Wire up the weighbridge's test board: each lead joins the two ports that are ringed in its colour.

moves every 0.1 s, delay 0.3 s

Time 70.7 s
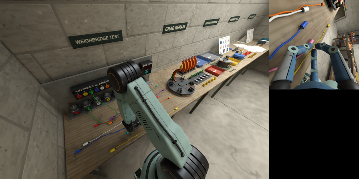C543 R539666344573552545568457440013t500485647i512507646m488507646e491547319

hold
hold
R503504504500499500500
R506508508500498500500
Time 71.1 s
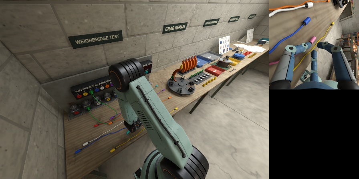C543 R539668342568557545572459443021t500481647i516509647m484509647e493545319

R507511509500498500500
R506513507500498500500
R504512504
R502510501
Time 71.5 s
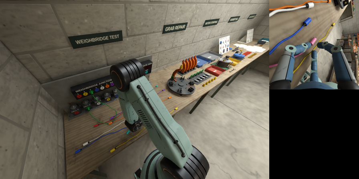C543 R540669344568557546572459444021t500481647i516509647m484509647e494546321

R502508500
Rt500495502m496498501
Rt500493504m495497502
Rt500492504m494496502
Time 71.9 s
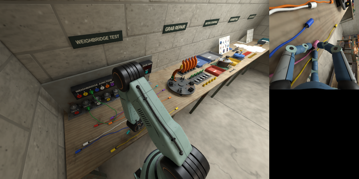C543 R541673346567557548573459445017t500486644i516509647m488511645e494551325

Rt500498504i495497500m499495502
Rt500500503m500495501
Rt500501502i495497500m501495501
Rt500502501i495497499m502494500
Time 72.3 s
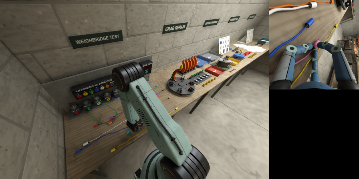C543 R541673346567557548573459445016t500486644i516509647m488511646e494551325

Rt500497502i495497500m497497501
Rt500499500i495497497m501494498
R502504501500500500500t500500501i494496497m502494498
R501502501502500496500t500501500m502494498
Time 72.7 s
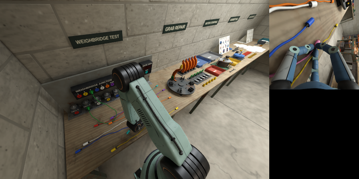C543 R541674346567557547573459446007t500492645i511507648m492510647e493551325

R500500500505500492500
R500497500507500491500
R500494500506500491500
R499490499504500494500
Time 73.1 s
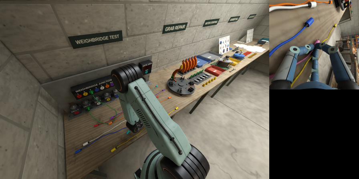C543 R541673346569553549572457445005t500491645i510505647m492509646e492553325

R499486499
R500482500
R501482500t500502501i497499501m501499502
R500488500
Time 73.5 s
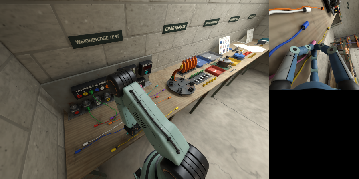C543 R541670345574542552567455442001t500491645i507503646m492505645e487558324

R500496500t500503501m502498501
Ri498499499m503498500
Rt500504498i493496496m505497497
Rt500505497m506496496
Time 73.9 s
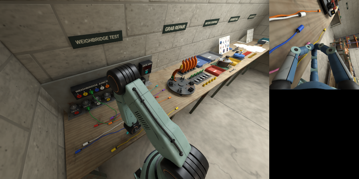C543 R541664346574542552567455442001t500492647i507504648m492505647e489551321

Rm506497497
hold
R498501499499502501500t500503499i495497498m504498498
R496502498499504502500t500497500i501501499m498501499
R492503497498506504500t500491500i508505499m492504499
R488505495496507507500t500490500i509506499m491505500
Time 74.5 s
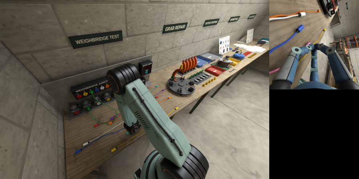C543 R541664345574543551567455441000t500492647i506504647m493504647e489551321

R489505493495503508500t500492500i508505500
R491505493495497507500
R495504494496494506500
R497503495497494504500
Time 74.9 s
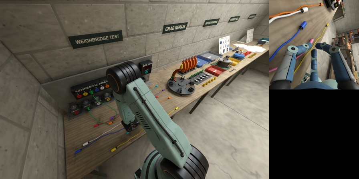C543 R537666343574551544566457438017t500483647i514508646m486508647e490547318

R499502498499496502500
hold
R500500500
hold
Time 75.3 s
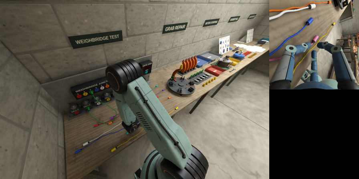C543 R535668341567557547573459445021t500481647i516509647m484509647e491545317

hold
R503500503
R507499507
R511499509
R512499510
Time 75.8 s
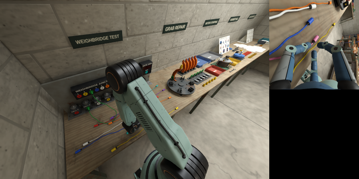C543 R535668341567557547573459446021t500481647i516509647m484509647e491545317

R511501509
R509505508
R506510505
R503513502
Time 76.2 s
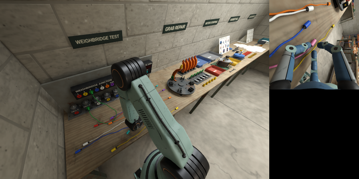C543 R540667345567558547573459445021t500481647i516509647m484509647e496544321

R501513499
R502510497
R502507497m499500500
Rm497500501
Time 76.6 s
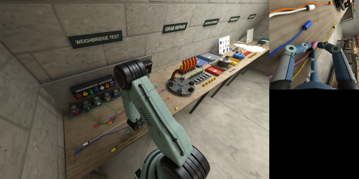C543 R542672347567557547573459445021t500481647i516509647m484509647e496548324

Rt500496502m495500502
Rt500495502m494500502
Rt500496502i499499500m495499502
Rt500501502i496497500m500497502
Rm501497501
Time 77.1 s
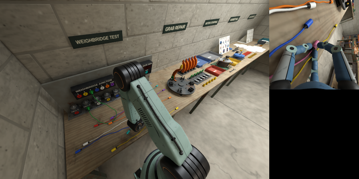C543 R542673346567557548573460445016t500485645i516509647m488509645e495551325

Rt500502502i495497500m501497501
Rt500502502i495497500m502496501
Rt500497501i495497500m498498501
Ri495497500
Rt500502499i495498497m503495498
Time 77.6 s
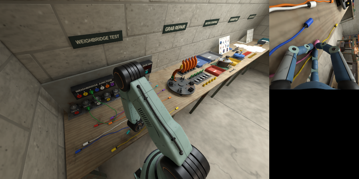C543 R542673346567557547573459445008t500489646i511506647m491508646e494551326

Rt500504500i495497497m504495498
hold
Rm503495498
hold
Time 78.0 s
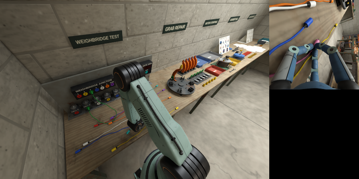C543 R542673346567557547573459445005t500490646i510505647m492508646e494551326

hold
R501501500
R501500500
hold
R501499500
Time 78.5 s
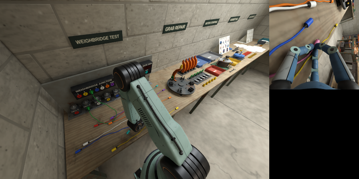C543 R542673346567557547573459446005t500491646i510505647m492508647e494551325

R501499500501500498500
R500499500503500496500i495498497
R499500500504500494500t500504498i496498498m504495498
R499499499504500493500
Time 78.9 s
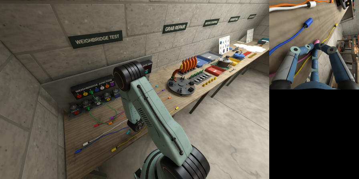C543 R542673346567557547573459445004t500490647i508504646m492507647e495550325

R499496499505500493500
R500493499505500493500
R500490499
R500487500501500498500
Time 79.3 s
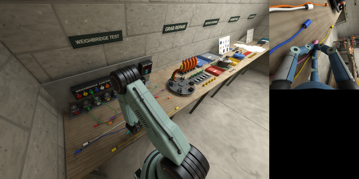C543 R542672346572548550569456443002t500490647i506503645m492507647e490555325

R500483500
R500483500
R500489500
R500496500
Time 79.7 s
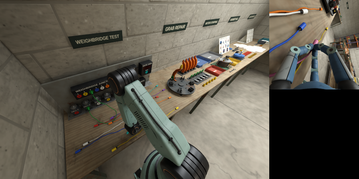C543 R542666346574542552567454441002t500490647i506503646m492507647e489553323

hold
hold
R497495509500497500500
R493489519500493500500
R491484526501490500500
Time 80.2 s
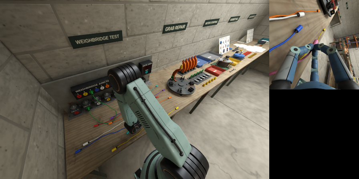C543 R542663346574542552567454441002t500490647i506503646m492507647e490550321

R488482530501488500500
R484479535501485499500
R482478538501482499500
R480478538500481500500
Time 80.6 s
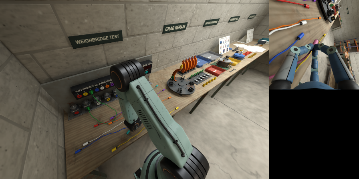C543 R539658354568542560573455449002t500490647i506503646m492507647e496543320

R478479537500480500500i497499499m505495497
R477481534501480500500i497499498
R476483531501480500500t500505498
R476485527500481500500
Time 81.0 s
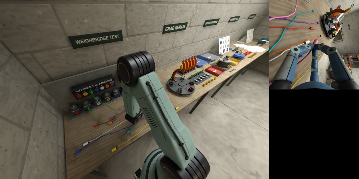C543 R531650369554542573582454466002t500490647i506503646m492507647e502537318

R477485525500480500500
R481485521500480500500
R483485519499480500500
R486485516499481500500
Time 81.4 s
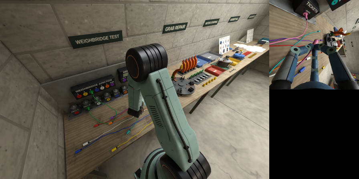C543 R519642384528541587589454493002t500491647i506503645m492507647e511530315

R487484514499480501500
R490484512499480501500
R492485510499481500500
R494485508499481500500
